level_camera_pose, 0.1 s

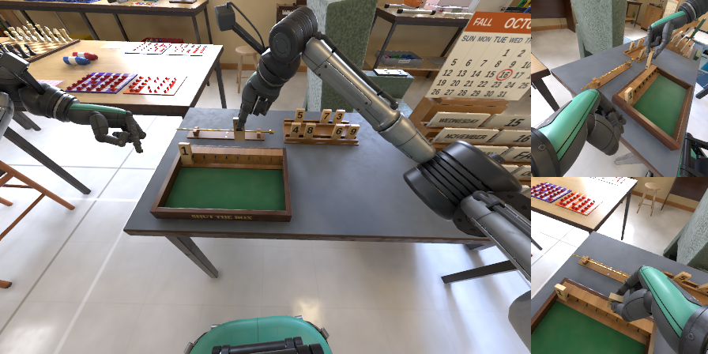R -56 260 390, -42 88 -23, -4 23 97, 1, tips 14 34 124, 16 56 126, 6 45 63, -10 42 56, -22 41 51. L -308 302 329, 52 70 -49, -58 -13 -80, 0, tips 21 -44 81, 18 -48 125, 6 -43 74, -10 -40 66, -22 -39 60. Base. Head -5 33. Camera 386, 2 78 63, 100 -3 0
R486565348458588477496523597001t500500500i500500500m500500500r500500500l500500500 L423575332552570451442487420000t500500500i500500500m500500500r500500500l500500500 B500500500 E500500

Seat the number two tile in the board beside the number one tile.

R472566343458587473495528596000t501514496i502486496
